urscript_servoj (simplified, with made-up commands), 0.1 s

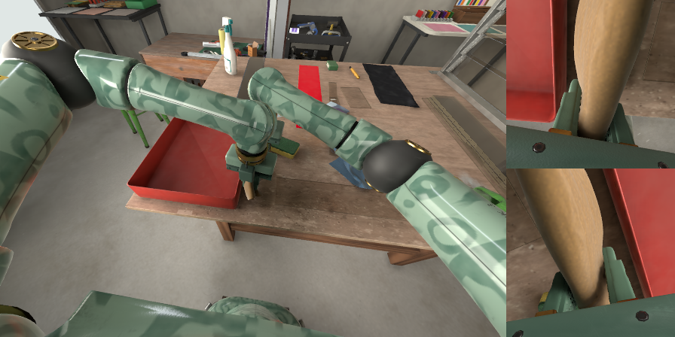R joints 85 -2 -70 64 109 -122 -68, 557 42 88, -1 3 -100, 16 99 3, 26. L joints 111 20 -109 108 118 -88 104, 443 54 83, 1 3 -100, -15 -99 -3, 19. Torso joints 242. Base. Head 8 52. Camera 183 12 489, 61 8 -79, 14 -99 0
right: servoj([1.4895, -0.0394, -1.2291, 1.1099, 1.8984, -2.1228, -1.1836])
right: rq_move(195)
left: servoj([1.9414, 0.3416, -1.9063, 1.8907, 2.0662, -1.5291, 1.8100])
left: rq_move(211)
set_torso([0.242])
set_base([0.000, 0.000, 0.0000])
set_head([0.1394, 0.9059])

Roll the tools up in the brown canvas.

right: servoj([1.4442, 0.0103, -1.1795, 1.1903, 1.8381, -2.0374, -1.2363])
right: rq_move(219)
left: servoj([1.9743, 0.2734, -1.9498, 1.8638, 2.1039, -1.5796, 1.8668])
left: rq_move(232)
set_base([0.000, 0.000, -0.0002])
